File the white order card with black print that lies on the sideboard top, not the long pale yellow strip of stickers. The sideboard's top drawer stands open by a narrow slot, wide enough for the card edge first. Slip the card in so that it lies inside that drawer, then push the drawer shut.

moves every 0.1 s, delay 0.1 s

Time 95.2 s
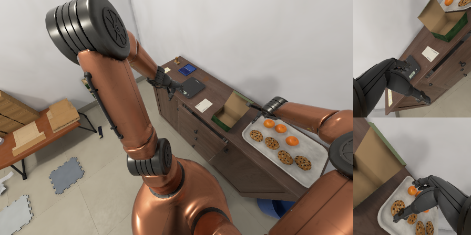C558 R612643338500600500573500568081t513490603i518589604m503590605r489590602e583552258 L499635371500600500427500432081t513510603i518411604m503411605r489410602e464530310

hold
Lt506497501i500497499m500499500
Lt531478501i501492497m500492499r500497499
Lt549452489i503479488m500481496r499489496
Lt542431472i504474481m500470487r497477487
Lt509425461i504477481m500471483r496474483
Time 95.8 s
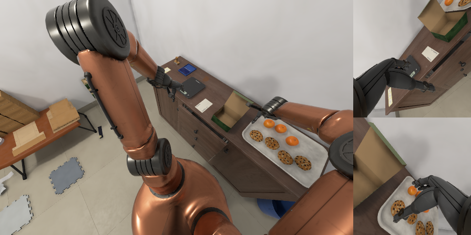C558 R612643338500600500573500568081t513490603i518589604m503590605r489590602e583552258 L499635371500600500427500432077t543491604i519402601m503402604r489406601e464530310

Lt489447469i502488488m500485489
Lt482472484i501494493m500492492
Lm500496495r499496496
Lt492496499m500496497
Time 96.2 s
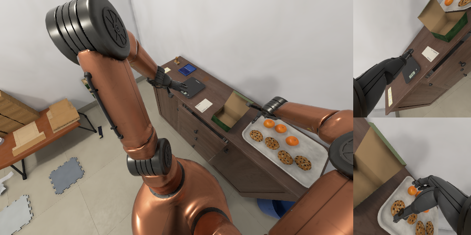C558 R612643338500600500573500568081t513490603i518589604m503590605r489590602e583552258 L499635371500600500427500432026t554418565i522383585m503375589r485380584e464530310

L500501500
L501505500499500502500r500499498
L502513502497500504500t499499499m500500499
L503522503496500506500m501500500
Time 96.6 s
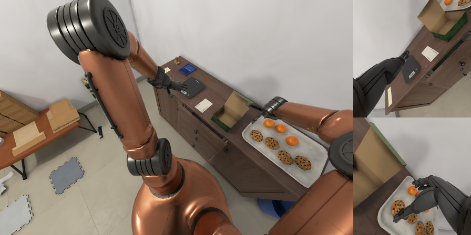C558 R612643338500600500573500568081t513490603i518589604m503590605r489590602e583552259 L500635371499600500427499432025t546414564i522382585m503371586r485378582e464530311

L505530506496500508500r500499499e505516527
L509535508497500509500m501500500r500498498e506521532
L514539512499499508500m500500499r500499498
L521541515502499506500r500498498e512531538
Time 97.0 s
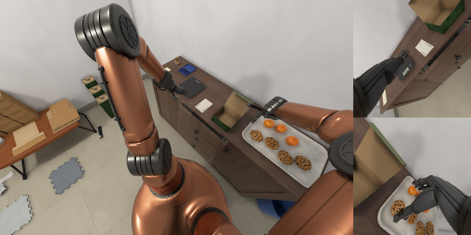C558 R612643338500600500573500568081t513490603i518589604m503590605r489590602e583552258 L501648373488599494428487432023t546413563i522382585m504372587r485378583e466537322

L528542516504499503500m499500500r500500499e514536537
L537540516507499499500t501500499m500501500r500501500e515539535
L544538513508499495500r500501501e515540532
L549533510508500491500e515542528
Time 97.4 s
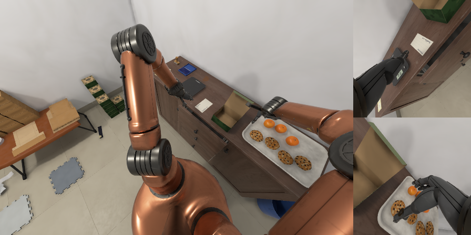C558 R612643338500600500573500568081t513490603i518589604m503590605r489590602e583552258 L513666380483598498430486430022t546413563i522382585m504374590r485378582e473552338

L551527505508500488500i500497497m500495494e514540523
L549522501507500486500e513536518
L544516498505500485500m500495494e511532514
L535511496503500487500e508526510
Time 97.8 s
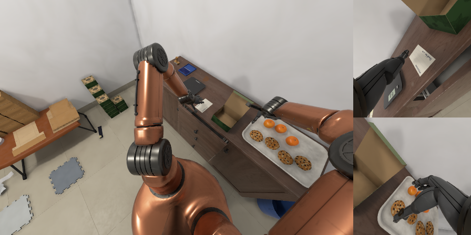C558 R612643338500600500573500568081t513490603i518589604m503590605r489590602e583552258 L534678383498600509429505430023t547413562i522380583m504374590r485378582e479568348

L523506496502500491500i500499499e505517506
L512503498501500495500m500501500
Lm500497497
L500500499
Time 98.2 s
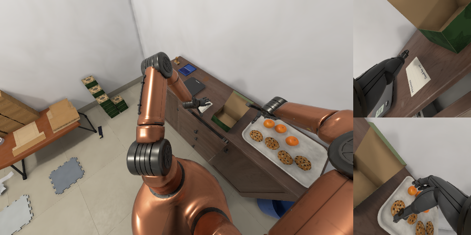C558 R612643338500600500573500568081t513490603i518589604m503590605r489590602e583552259 L546682382512598512430517430024t547413562i522379581m504374590r485378582e482577351

hold
Lm500500499
Lm500500499
hold
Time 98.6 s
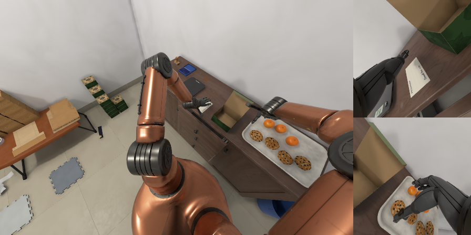C558 R612643338500600500573500568081t513490603i518589604m503590605r489590602e583552259 L546682382512598512430518430025t547413562i522379581m504372587r485378582e482577351

L502503503m500501500
L506507507m500497496
L511514513500501500500
L515519517500502500500
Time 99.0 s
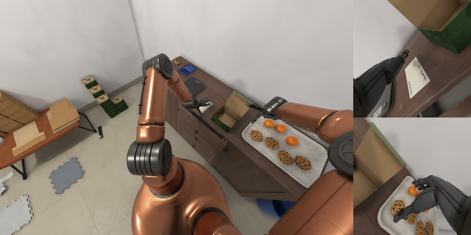C558 R612643338500600500573500568081t513490603i518589604m503590605r489590602e583552259 L547684384512598512430517430023t547413562i522379581m504376591r485378582e483579352

L514522516
L510521511
L505518505
L502515502
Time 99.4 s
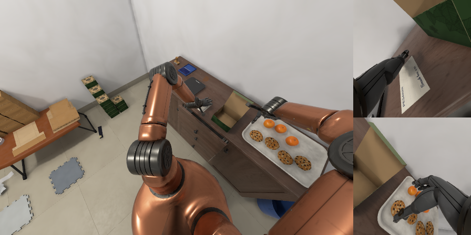C558 R612643338500600500573500568081t513490603i518589604m503590605r489590602e583552258 L553693390512599512429517432024t547413562i522379581m504374589r485378582e488589353

L500511500
L499509499m500499498
hold
Li500502502m500503503
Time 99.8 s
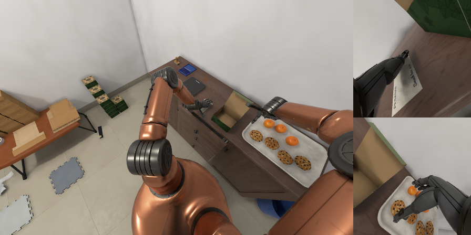C558 R612643338500600500573500568081t513490603i518589604m503590605r489590602e583552259 L554697391513598513429519432026t547413562i522379581m504370585r485378582e488594354

Li500502502
Li500501501m499502501
L499505499i500501500m499502500
L498504498m499504503
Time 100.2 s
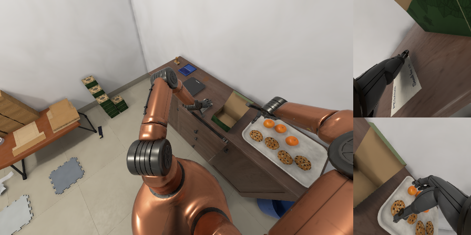C558 R612643338500600500573500568081t513490603i518589604m503590605r489590602e583552259 L554697391514598514429520432026t547413562i522379581m504370584r485378581e488594354

L497503497m500503501
L493502493i501501501m500502501r500502502
L488502489m500503502
L484501486m500503503r501503503
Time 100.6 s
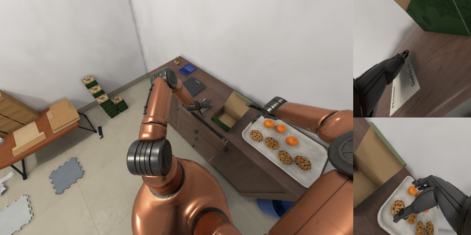C558 R612643338500600500573500568081t513490603i518589604m503590605r489590602e583552259 L553697390514598514429519432026t547413562i522379580m503369581r485377580e487594354

L481501484m500504504
L481501483i500502502m500504505
L481501482i499502502r500503504
L481501483i499502503m500504505r500502503e484496499
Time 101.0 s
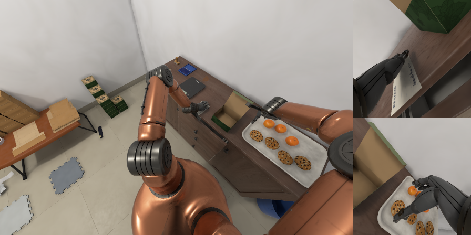C558 R612643338500600500573500568081t513490603i518589604m503590605r489590602e583552259 L546697384513598513429519432026t547413562i523379580m503370582r486378581e482591354

L482501485498501501500i499503504m500504505r500503504
L486501488i500502503m500504505
L491501491m500504506
R500500500 L495502494i500501502r499502502
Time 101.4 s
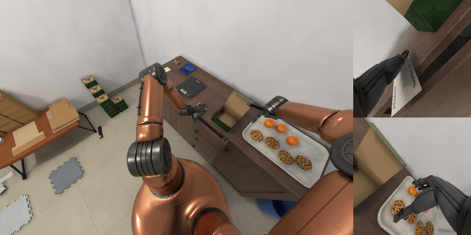C558 R612642338500600500573500568081t513490603i518589604m503590605r489590602e583552258 L539696378513598513429518432025t547413562i522380582m503371584r486378582e476589354

Li500501501m500505506
Lm501504506
Lm501505506
hold
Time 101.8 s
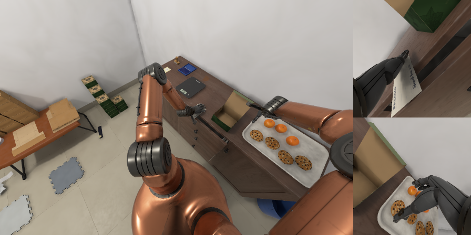C558 R612642338500600500573500568081t513490603i518589604m503590605r489590602e583552258 L539696377513598513429519433025t547413562i522380583m503370585r485379582e475589354

L498501499m501505506
L499499499i500499499m501504505
L498493499499500501500m500505505r500501501
L497486499500500500500m500507507r500500499
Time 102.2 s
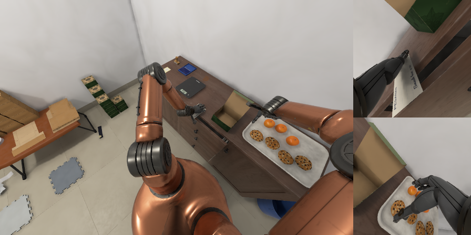C558 R612642338500600500573500568081t513490603i518589604m503590605r489590602e583552258 L538695377513598513429518432024t547413562i522381584m504371586r485380583e475588353

L491479496503500497500i500498497m500502502r500499498
L483477492505501494500m500497496r500498498
L476479488507501492500m500495495
L472483486509501490500i500499498m500496496
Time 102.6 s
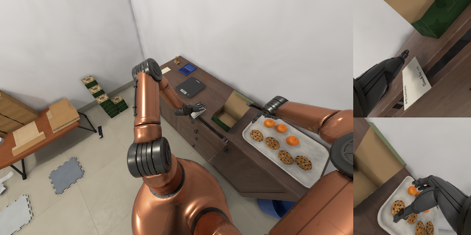C558 R612642338500600500573500568081t513490603i518589604m503590605r489590602e583552258 L536689376516597515429522433022t547413562i522380582m504376591r485380582e469583352

L477488488507501491500m500498498
L484492492505501494500m500499498
L492495495m500499498
Lm500499498
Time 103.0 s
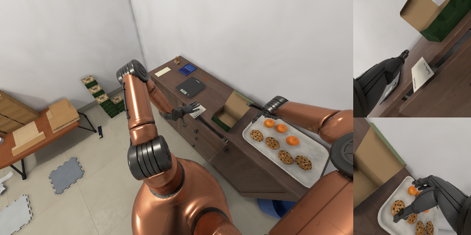C558 R612642338500600500573500568081t513490603i518589604m503590605r489590602e583552258 L526682371529592526432538438024t547413562i522381584m504372587r485378582e457583349

hold
hold
L500500500t501500501i500498498
Lt513512507i500504504m500501501r501504504
Lt518535522i499513512m501512509r502531518
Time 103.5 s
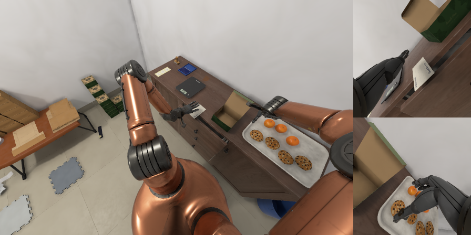C558 R612642338500600500573500568081t513490603i518589604m503590605r489590602e583552258 L525682370529592526432539438023t548413562i522381584m504373588r485378582e456583348

Lt505559535i498523517m501524514r504571510
Lt472575535i498523515m501529513r506580475
Lt454566522i499516509m501524507r505554457
Lt458542507i500509505r503518464
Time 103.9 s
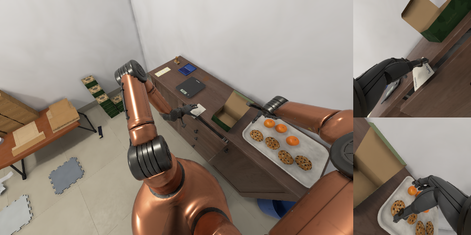C558 R612642338500600500573500568081t513490603i518589604m503590605r489590602e583552258 L525682370529592526432539438056t557467597i520402600m505396603r489448592e456583348

Lt479521498
Lt491509498m500502500
L500500500501500499500t494491500i500513501m500511500
L500500499502500498500t496485501i500516501m500513500r500500499
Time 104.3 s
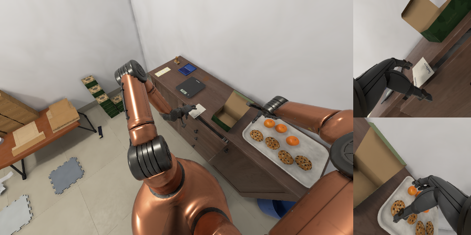C558 R612642338500600500573500568081t513490603i518589604m503590605r489590602e583552258 L525682370529592526432539438081t517509604i520411604m505410605r492466556e456583348

L499501499503500497500t497488501i500514501m500512500e492510500
L498501499505500494500i500512500m500512500
L497502499507500492500t500498499i500512500m500512500
L497504498508500490500t500498498i500511500m500512500
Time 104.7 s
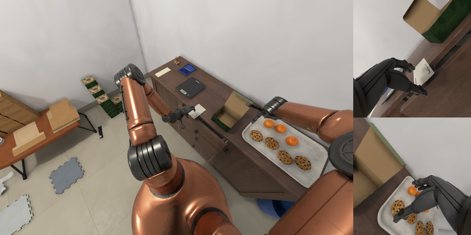C558 R612643338500600500573500568081t513490603i518589604m503590605r489590602e583552259 L525683370534589530434546440056t513495607i520429606m505425605r492466556e452589348

L498504498509500489500t500494499i500512500m500512500
L497504498510500489500t500492499i500506500m500512500
L497503498510500489500t500490500i500506500m500505500
L497504498510500489500t500489500m500505500
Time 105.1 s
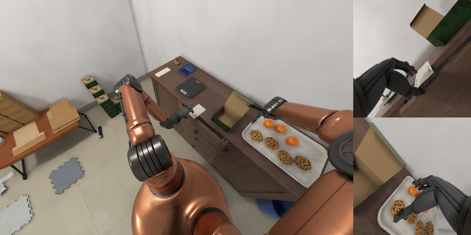C558 R612643338500600500573500568081t513490603i518589604m503590605r489590602e583552259 L524684370547578541442562448036t513490605i520443606m505440605r492466555e447600347

L497504498510500488500t500489500
L497504498510500488500t500495499i499504499m500505499
L498504498509500489500t500498500i500500499m500501500
L497505498509500489500t500495499i500502499m500503499
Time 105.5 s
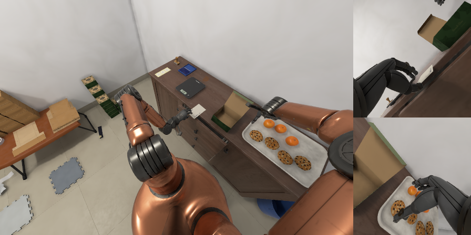C558 R612643338500600500573500568081t513490603i518589604m503590605r489590602e583552259 L523686369559562552454578458020t513479604i520446605m505445605r492466555e444613344

L497505498510500489500t501485496i499506498m500506497r500500498
L498504498510500489500t500498500i500499501m500501500r499500500
L498504498510500489500m500497501
L498505498510500489500r500500501
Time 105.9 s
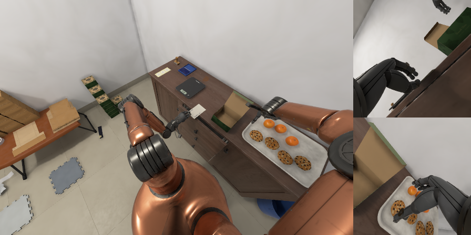C558 R612643338500600500573500568081t513490603i518589604m503590605r489590602e583552259 L523687368568544559467590471007t513470602i519450604m505450603r492466554e444625341

L498505499510500489500
L498504499509500489500i500499500
L498504498509500490500
L498504498508500491500
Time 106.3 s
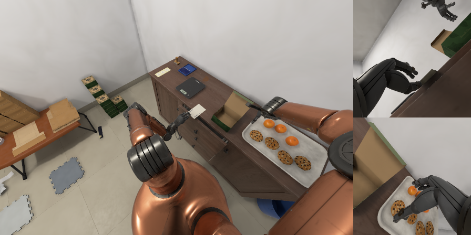C558 R612643338500600500573500568081t513490603i518589604m503590605r489590602e583552259 L522688368574524563483597484017t513476604i520446606m505446605r492466555e447637337

L499503499507500492500
L499502499505500494500
L500501499503500497500
L500500500501500499500
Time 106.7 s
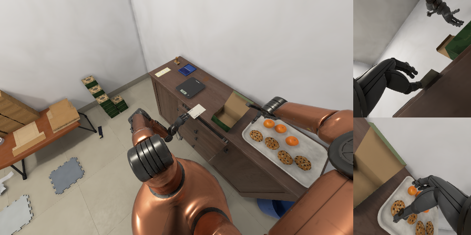C558 R612643338500600500573500568081t513490603i518589604m503590605r489590602e583552259 L522689367576508565494600494018t513476604i520445605m505446605r492466555e451644334

L500500500
hold
hold
L501500501
L503500503
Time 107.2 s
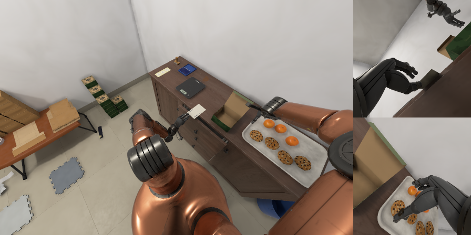C558 R612643338500600500573500568081t513490603i518589604m503590605r489590602e583552259 L522689367576507565495600495018t513476604i520445605m505446605r492466555e451645334

L507500505e502503500
L509500507
L509500508
L509500508
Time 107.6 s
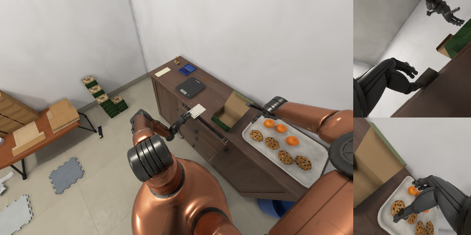C558 R612643338500600500573500568081t513490603i518589604m503590605r489590602e583552258 L525689370576507565495600495018t513476604i520445605m505446605r492466555e453646334

L507500506
L504500504
L502500502
hold
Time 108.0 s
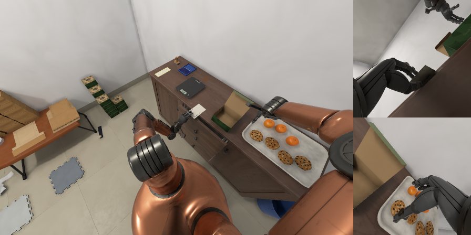C558 R612643338500600500573500568081t513490603i518589604m503590605r489590602e583552258 L527689372576507565495600495018t513476604i520445605m505446605r492466555e455646335

hold
Lt500496500i500506500m500505500
hold
Lt500496500i500506500m500505500
Lt500496500i500506500m500505500
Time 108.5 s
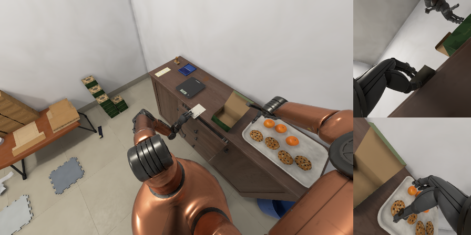C558 R612643338500600500573500568081t513490603i518589604m503590605r489590602e583552258 L527689373576507565495600495012t513473604i520449606m505449605r492466555e455646335

Lt500496500i500506500m500505500
Lt500496500i500506499m500505500
Lt500496500i500504499m500505500
Lt500496500
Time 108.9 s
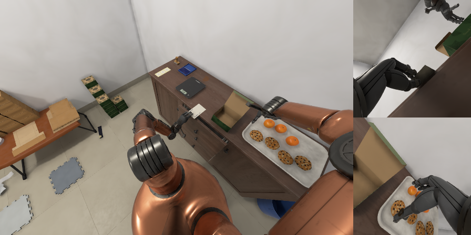C558 R612643338500600500573500568081t513490603i518589604m503590605r489590602e583552258 L527689372576507565495600495001t513469604i520456606m505455605r492466555e455646335

Lt500498499m500501499
Lt501493497i499504498m499503497r500500499
Lt501488495i498507497m499505496r500500497
Lt501487495m499506497
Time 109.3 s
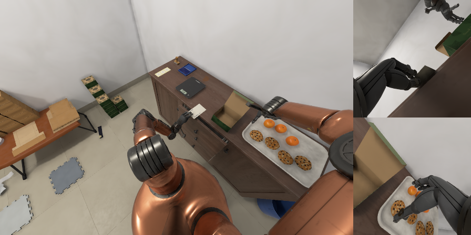C558 R612643338500600500573500568081t513490603i518589604m503590605r489590602e583552258 L527689372576507565495600495000t513467604i520457605m505457605r492466555e455646335

Lm500505498
Lr500500498
Lr500500498
Lr500500498
hold
L500499499r500500498
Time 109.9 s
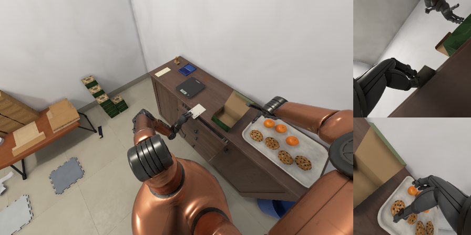C558 R612643338500600500573500568081t513490603i518589604m503590605r489590602e583552258 L527689372576507565495600495000t513466604i520458605m506458605r492466551e455646335

L500496499
L499492499500500501500
L499486498499500502500r500499498
L499481497498500503500
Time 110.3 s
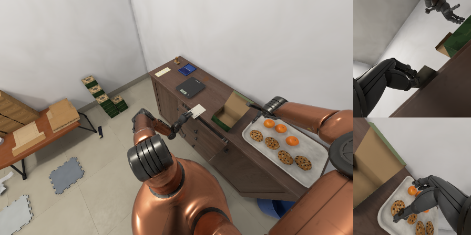C558 R612643338500600500573500568081t513490603i518589604m503590605r489590602e583552258 L527688372576507565494600495000t513466604i520458605m506457605r492466549e454645335

L499477496495499505500
L499474495493499508500
L501473493491500510500r500499499
L502474492490500512500
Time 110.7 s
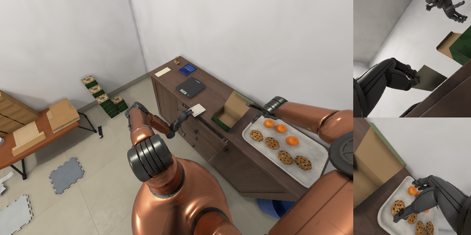C558 R612643338500600500573500568081t513490603i518589604m503590605r489590602e583552258 L527679371574518565487598488000t513466604i520458605m506457605r492465547e448633339

L502476492489499513500
L503478492488499514500
L504481492488500513500
L505482493488501513500
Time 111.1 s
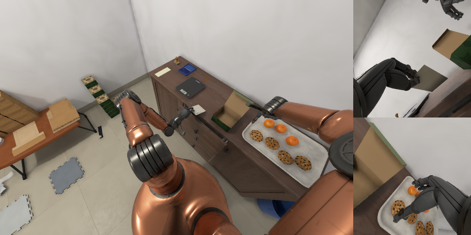C558 R612643338500600500573500568081t513490603i518589604m503590605r489590602e583552258 L527671368568539562471592474000t513466604i520458605m506457605r492464546e442614343

L505484493489501513500
L505485493489501513500e503457502
L504487493488500513500e505459500
L504489492488500514500
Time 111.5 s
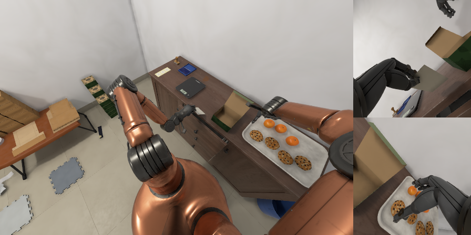C558 R612643338500600500573500568081t513490603i518589604m503590605r489590602e583552258 L529664364557564551452577457000t513466604i520458605m506457605r492464546e442596344

L504491492488500514500
L504493493488500513500
L503495494490500511500
L503496494491500510500
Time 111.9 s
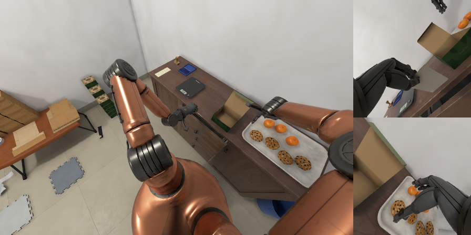C558 R612643338500600500573500568081t513490603i518589604m503590605r489590602e583552258 L530660361542582538439557445000t513466604i520458605m506457605r492464546e448578344

L502497496494500507500
L501498498496500504500
L500499499498500502500
hold
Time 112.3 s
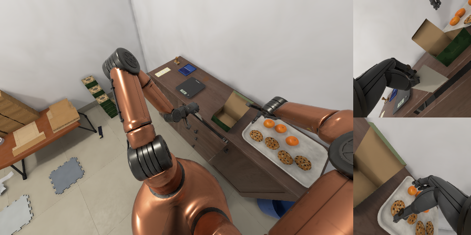C558 R612643338500600500573500568081t513490603i518589604m503590605r489590602e583552259 L531660359533589531434545440000t513466604i520458605m506457605r492464546e453569343

hold
hold
L501503501500499500500
L502508502500498499500
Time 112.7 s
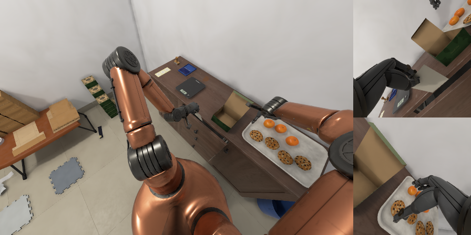C558 R612643338500600500573500568081t513490603i518589604m503590605r489590602e583552258 L531659358532590530433544440000t513466604i520458605m506457605r492464546e453568343

L504513504500497498500
L506517505501497497500
L506520506
L506521505
